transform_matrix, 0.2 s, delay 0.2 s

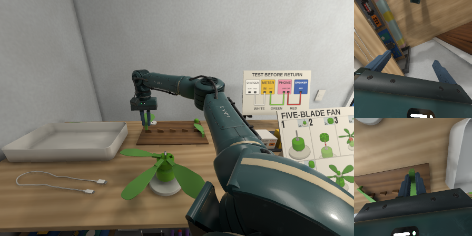R 535 -476 136, 0 -1 -100, 79 62 0, 14. L 485 191 287, 0 0 -100, 0 100 0, 110. Base. Head -55 24. Camera 82 -76 427, 52 -75 -41, -82 -57 0
right matrix: -0.618 0.787 -0.002 0.535 0.787 0.618 -0.006 -0.476 -0.003 -0.005 -1.000 0.136; gripper: 0.014
left matrix: -1.000 -0.001 0.000 0.485 -0.001 1.000 -0.001 0.191 0.000 -0.001 -1.000 0.287; gripper: 0.110
base: 0.000 0.000 0.000
head: -0.965 0.424

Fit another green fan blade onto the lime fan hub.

right matrix: -0.663 0.749 -0.011 0.441 0.749 0.663 -0.002 -0.432 0.006 -0.010 -1.000 0.174; gripper: 0.000
left matrix: -1.000 0.000 0.000 0.485 0.000 1.000 0.000 0.191 0.000 0.000 -1.000 0.287
head: -0.963 0.424
